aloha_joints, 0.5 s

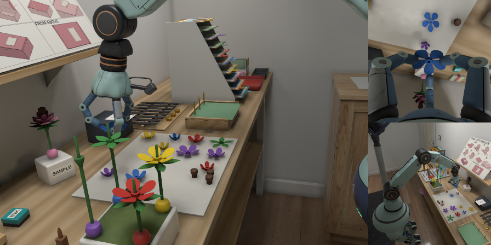R joints -3 39 79 1 43 -74, 629 41 949, 20 3 -98, 24 97 8, 46, tips 0 -33 134, 26 14 133, -27 15 133. Torso joints 284. Base. Camera 191 677 1236, 34 -87 -36, -94 -33 -7
[-0.054, 0.679, 1.373, 0.025, 0.755, -1.286, 0.33, 0.000, -0.033, 0.134, 0.026, 0.014, 0.133, -0.027, 0.015, 0.133, 0.284, 0.000, 0.000, 0.000]

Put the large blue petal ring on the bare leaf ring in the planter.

[-0.220, 0.535, 1.391, -0.062, 0.934, -1.115, 0.22, 0.000, -0.033, 0.134, 0.024, 0.014, 0.132, -0.024, 0.014, 0.132, 0.284, 0.000, 0.000, 0.000]
